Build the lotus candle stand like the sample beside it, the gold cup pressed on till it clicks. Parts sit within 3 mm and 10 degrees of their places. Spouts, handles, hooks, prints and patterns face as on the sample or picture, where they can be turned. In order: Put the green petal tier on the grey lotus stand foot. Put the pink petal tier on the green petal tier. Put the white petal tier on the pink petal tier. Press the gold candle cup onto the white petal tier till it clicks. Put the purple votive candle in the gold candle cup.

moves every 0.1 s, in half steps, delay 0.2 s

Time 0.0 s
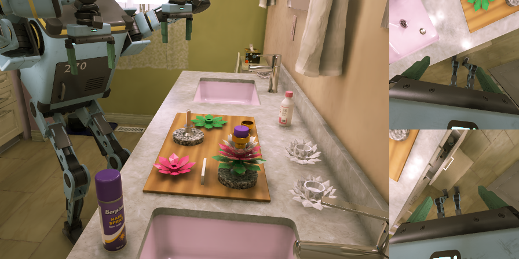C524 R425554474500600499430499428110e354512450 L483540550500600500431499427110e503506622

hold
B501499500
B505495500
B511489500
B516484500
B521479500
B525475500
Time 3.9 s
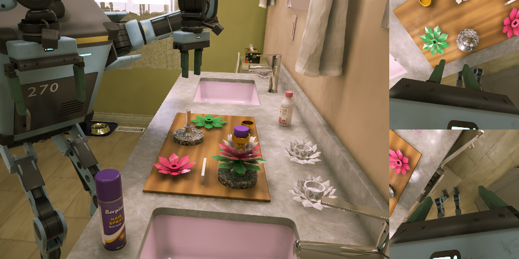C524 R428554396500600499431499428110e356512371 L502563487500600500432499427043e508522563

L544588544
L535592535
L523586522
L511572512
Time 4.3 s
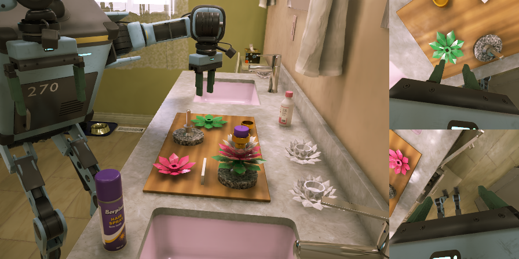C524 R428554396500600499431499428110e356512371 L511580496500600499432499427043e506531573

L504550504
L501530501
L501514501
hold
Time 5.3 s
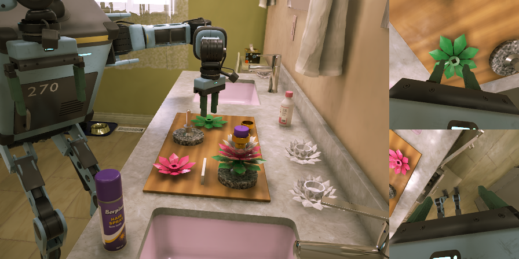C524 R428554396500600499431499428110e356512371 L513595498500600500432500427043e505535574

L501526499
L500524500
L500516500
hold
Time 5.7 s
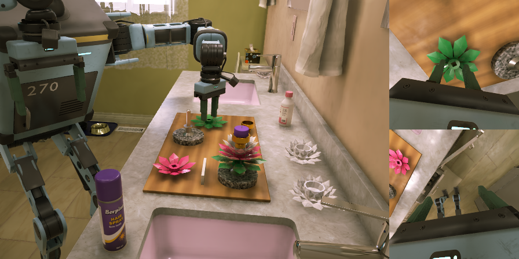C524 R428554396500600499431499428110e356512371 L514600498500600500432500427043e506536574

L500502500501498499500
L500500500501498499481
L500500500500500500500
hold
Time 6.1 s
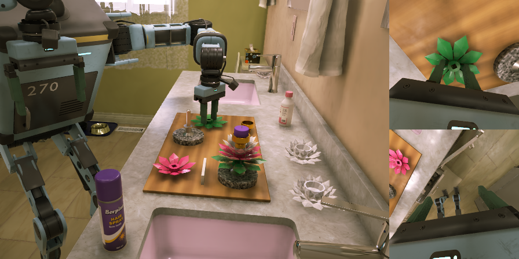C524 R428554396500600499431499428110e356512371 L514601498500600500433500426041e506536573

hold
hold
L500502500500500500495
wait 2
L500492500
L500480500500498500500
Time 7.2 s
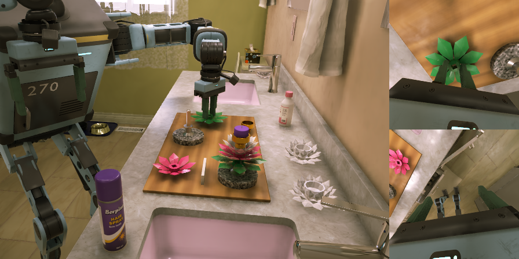C524 R428554396500600499431499428110e356512371 L514593498500600500435500424029e505534574

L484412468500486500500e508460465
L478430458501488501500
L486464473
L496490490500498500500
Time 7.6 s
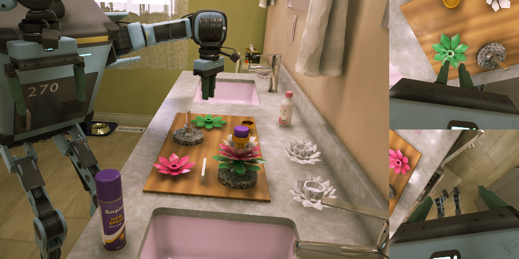C524 R427554396500600499431499428110e356512371 L510574491500600500443500418024e507527569

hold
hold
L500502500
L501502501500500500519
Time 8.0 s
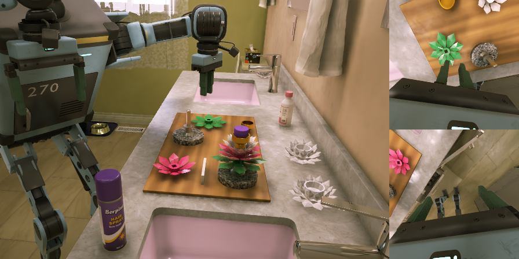C524 R428554396500600499431499428110e356512371 L510574491500600500443500418024e507527567

L504506507
L508516514
L512528525
L514544527
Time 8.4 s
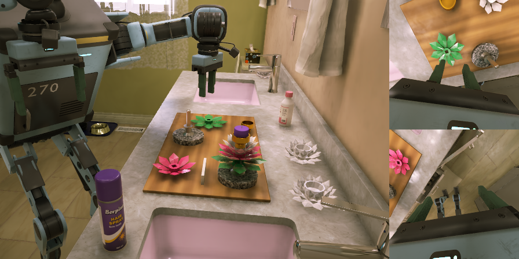C524 R428554396500600499431499428110e356512371 L511576493500600500443500418043e507528569

L512562525
L508566517
L504560510
L500546503
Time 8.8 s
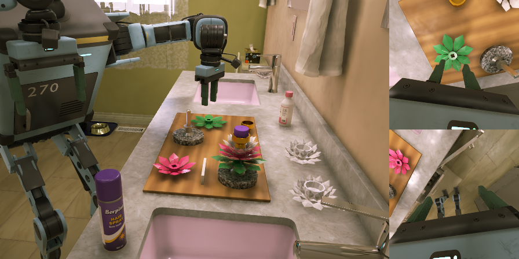C524 R428554396500600499431499428110e356512371 L513587498500600500443500418043e505533574

L500530500
L500516500
hold
hold
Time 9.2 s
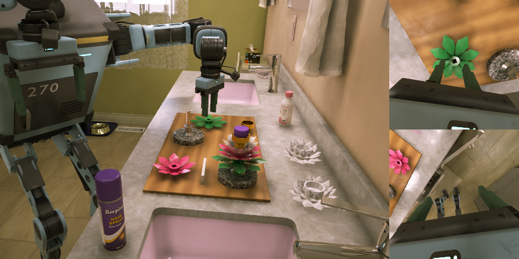C524 R428554396500600499431499428110e356512371 L514594498500600500443500418043e506535574

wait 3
L500506500500498500500
L500512500
L500522500499498501500
L500528500
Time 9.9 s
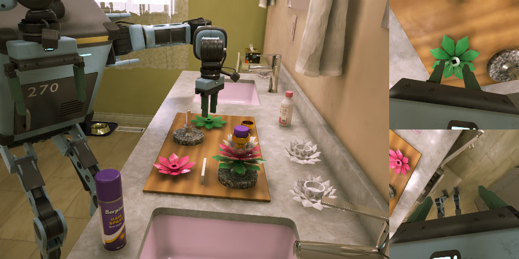C524 R428554396500600499431499428110e356512371 L514596498500600500444500417043e506536574

L500524500e503498497
L500514500
L500506497
hold
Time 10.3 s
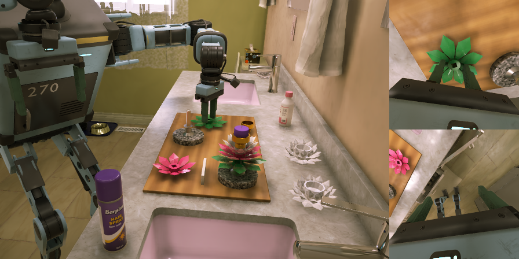C524 R428554396500600499431499428110e356512371 L514600498500600499444499417043e506536574

L500500500
L500500500500500500481
hold
hold
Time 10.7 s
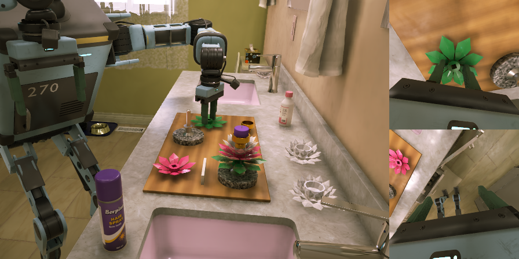C524 R428554396500600499431499428110e356512371 L514601498500600499444499417034e506536574

hold
hold
L500500500500500500495
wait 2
L500492500
L500480500500498500500
L500460500500494500500
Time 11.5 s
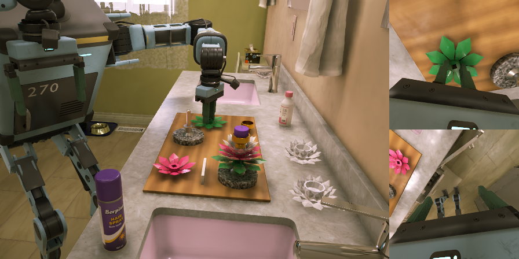C524 R428554396500600499431499428110e356512371 L514600498500600499445499417028e506536574

L500440500500492500500
L499420496501490499500
L495410488501490499500
L486412470500488500500
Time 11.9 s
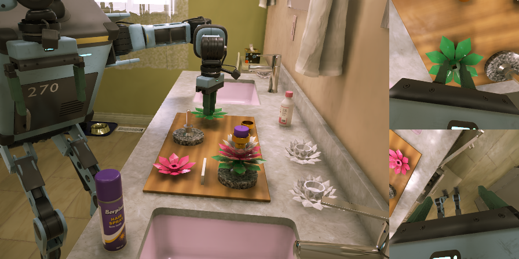C524 R428554396500600499431499428110e356512371 L513586497500600500450500413028e505533574

L474424451500488500500e513458447
L462450429500488500500e517456430
L454474418500488500500e517466419
L452492413500488500500e515474413
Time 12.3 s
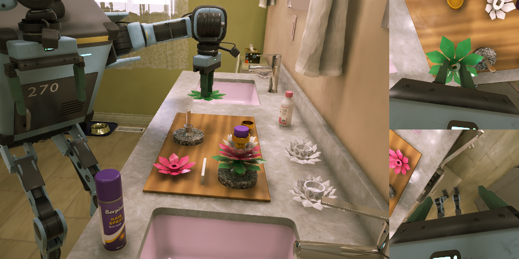C524 R428554396500600499431499428110e356512371 L508572487500600500457500410028e508525564

L452500416500490500500e510478414
L460504431499490501500e504482425
L470508446499492501500
L483514470
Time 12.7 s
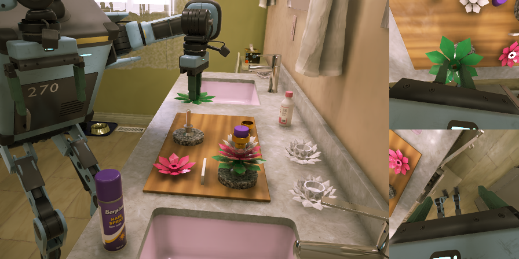C524 R428554395500600499431499428110e356512371 L498572470500600500464500407028e510520546

L493516487499498499500
hold
hold
L500500500
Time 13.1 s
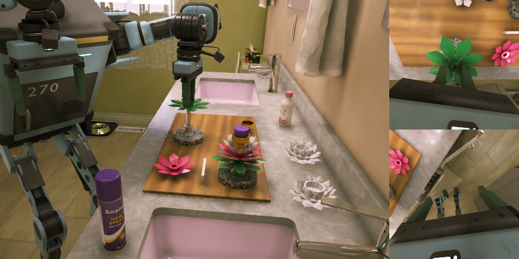C524 R428554396500600499431499428110e356512371 L496574466500600500467500406028e511520541

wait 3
L501504501500500503500
L501510501
L501514501
L500516500
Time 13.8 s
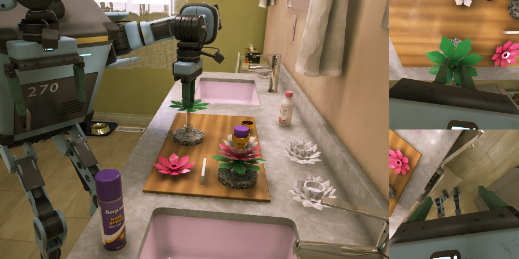C524 R428554396500600499431499428110e356512371 L496575466499600500467499406028e511521542

L500520500
L500524500
L500530500
L500536500
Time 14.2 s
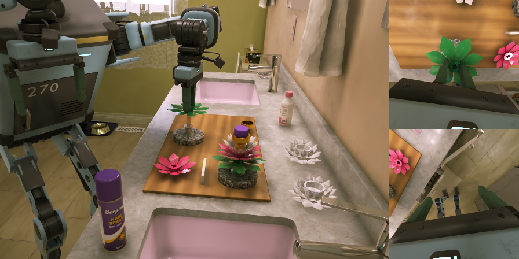C524 R428554396500600499431499428110e356512371 L496579466499600500467499406028e511523541

L499538501
L499534501
L500524500
L500514500
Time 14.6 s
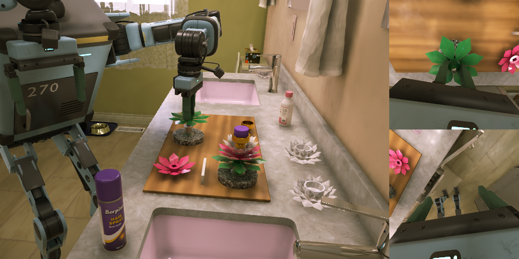C524 R428554396500600499431499428110e356512371 L496587466499600500467499406028e512527541

L500508500
hold
hold
L500502500500500500511
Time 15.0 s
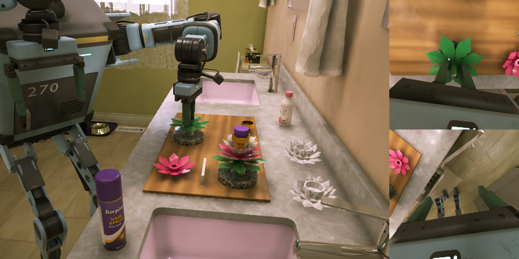C524 R427554396500600499431499428110e356512371 L496589466499600500467500406028e512528541

hold
hold
hold
hold
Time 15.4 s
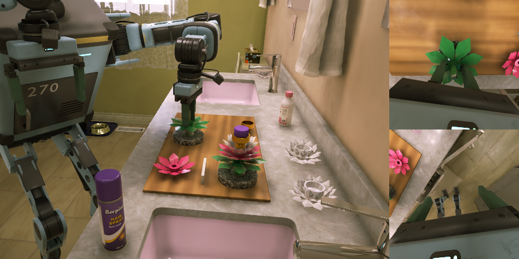C524 R428554396500600499431499428110e356512371 L496590466500600500467500406038e512528541

hold
L500490500
L499478499e497482500
L499456493
L498440483500500500540
L494438464500506500540
L491446443500512500540
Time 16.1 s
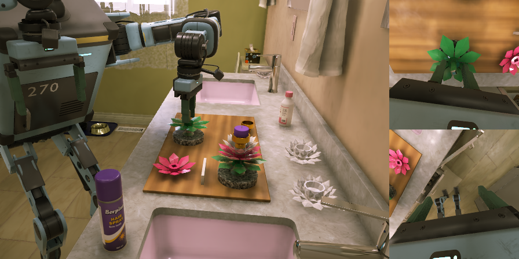C524 R428554396500600499431499428110e356512371 L496583465499600500467499406039e511523540

L487472427500522500540
L485500419500532500535
L485522419500536500500e486506420
L486530420500536500500e482510419
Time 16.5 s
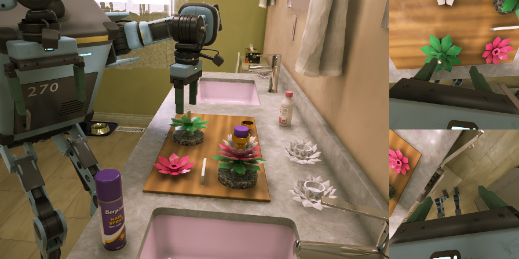C524 R427554396500600499431499428110e356512371 L494574452499600500455499411093e509521525

L488532422499536499500e480518423
L485534422499536499500e477522426
L485534422500536500500e472520425
L486534423500536500500
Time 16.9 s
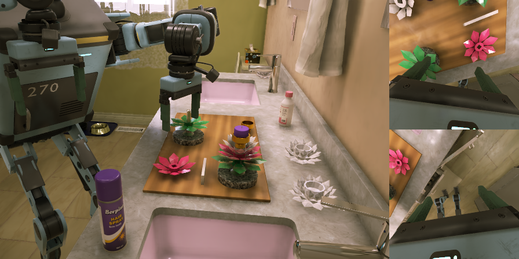C524 R428554396500600499431499428110e356512371 L491580435499600500433500426107e505524508

L488544437499534499500
L490548454497530500500
L497540476497522500500
L499528490500514500500
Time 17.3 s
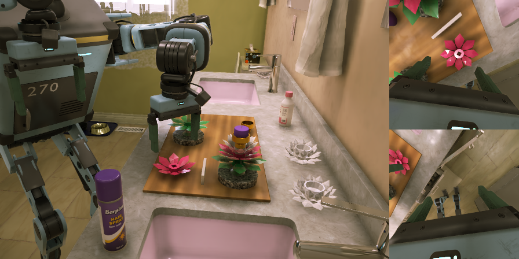C524 R427554395500600499431499428110e356512371 L488589420500600501416500446107e499530495

L500514497
hold
hold
hold
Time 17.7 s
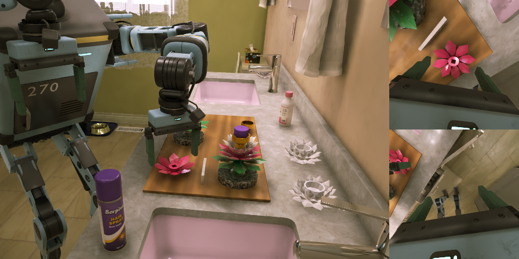C524 R428554396500600499431499428110e356512371 L488594418499600501412500453107e498533493

hold
L501506501499500499500
L501512504
L501520504499500499500
L501524501
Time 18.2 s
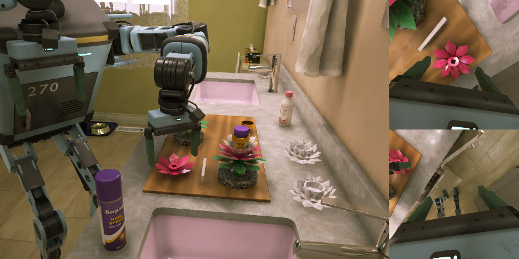C524 R428554396500600499431499428110e356512371 L488595418500600500412500453107e499533494

L500522500
L500514500
L500508500
hold
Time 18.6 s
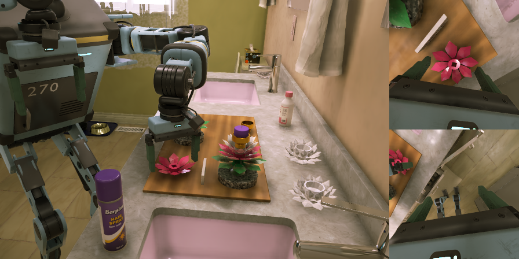C524 R428554396500600499431499428110e356512371 L488599418501600499412500453107e499535494

hold
L500498500500500500481
hold
L500500500
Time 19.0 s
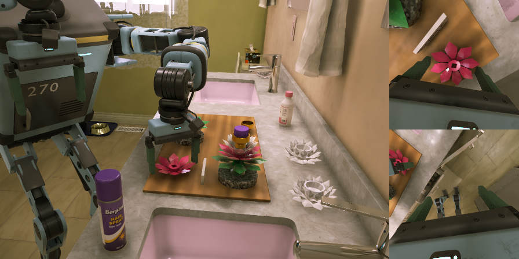C524 R428554396500600499431499428110e356512371 L488600418501600499412500453105e499536494

hold
hold
L500500500500500500495
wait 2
L500492500
L501478501
L503456506e504470513
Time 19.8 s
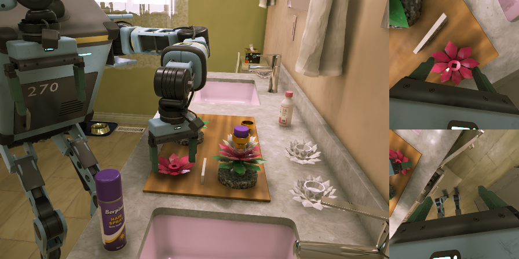C524 R428554396500600499431499428110e356512371 L488599418501600499412500453091e499535494

L504438516500498500500e508462520
L506426536500492500500e517458536
L510424558500484500500e525456559
L514438580500476500500e531462578
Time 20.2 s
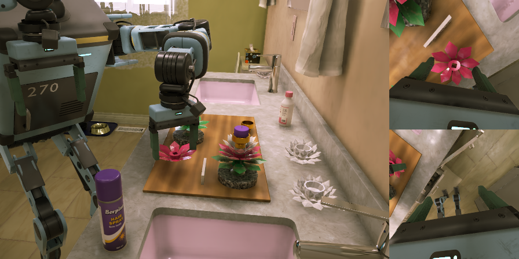C524 R428554395500600499431499428110e356512371 L489585424501600499414500450091e501528498

L517456596501470501500e532472588
L517468601501468501500e529478596
L517472604501468501500
L517476604501468501500
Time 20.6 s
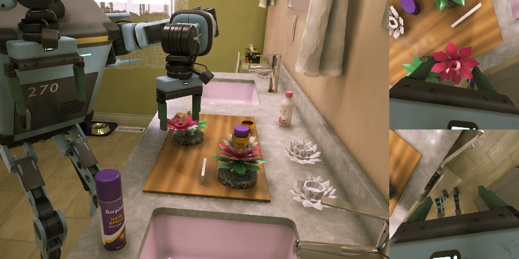C524 R428554396500600499431499428110e356512371 L492576444501600499426500432091e507521517

L517478596500470500500
L514484580501474499500
L510490561503480500500
L506504536501486501500
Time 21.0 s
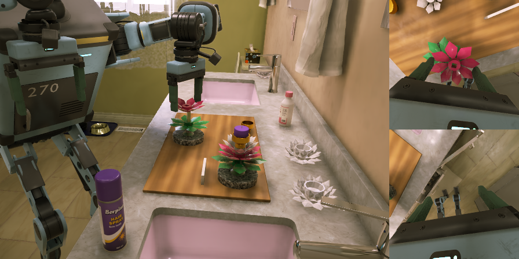C524 R428554396500600499431499428110e356512371 L495572462501600499440500420091e510520537

L504514516500492500500
hold
L500504500e499492501
Le499492501
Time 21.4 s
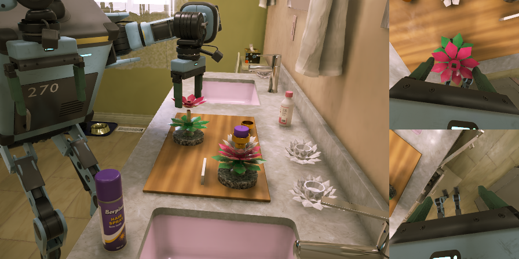C524 R428554396500600499431499428110e356512371 L496573467501600499446500416091e511522542

hold
hold
hold
L500504500500498500500
L500510500501498501500
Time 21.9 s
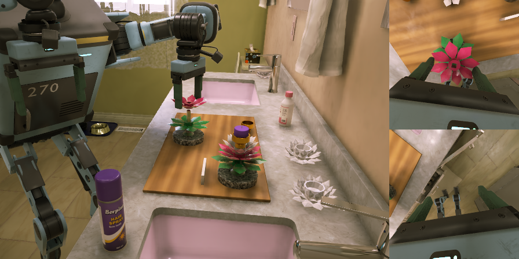C524 R428554396500600499431499428110e356512371 L496574466501600499446500416091e511521542

L500514500
L500516500
L500522500
L500530500
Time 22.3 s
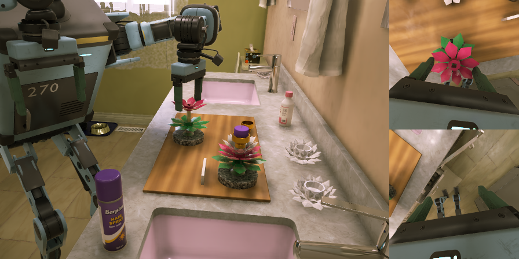C524 R428554396500600499431499428110e356512371 L496576466500600500447500415091e511522542

L503544500
L504554499
L503562500
L506504497500500500500
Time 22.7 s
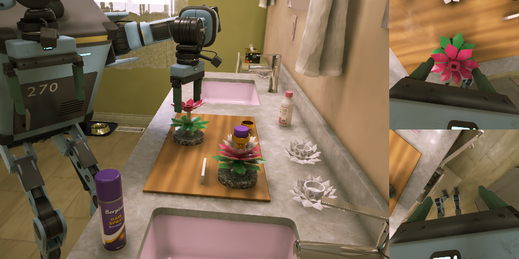C524 R427553396500600499431500428110e356512371 L496577466501600499447500415091e511523542

hold
hold
hold
hold
